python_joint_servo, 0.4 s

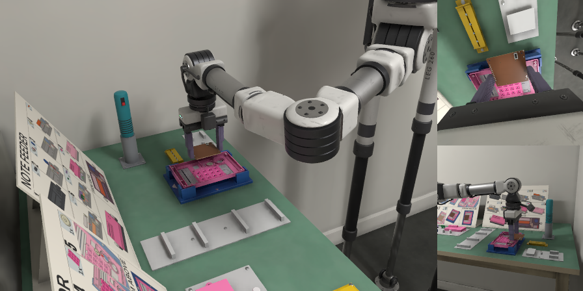R joints -22 80 89 116 99 95 4, 598 -259 64, 0 0 -100, -99 12 0, 69. Torso joints 644. Base. Camera 1020 557 581, -43 -76 -48, -86 51 -5
arm.servo_j([-0.391, 1.397, 1.560, 2.018, 1.722, 1.652, 0.070])
arm.gripper.move(0.069)
torso.move(0.644)
base.move(0.000, 0.000, 0.000)

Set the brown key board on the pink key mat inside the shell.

arm.servo_j([-0.562, 1.396, 1.581, 2.060, 1.728, 1.645, 0.197])
arm.gripper.move(0.065)
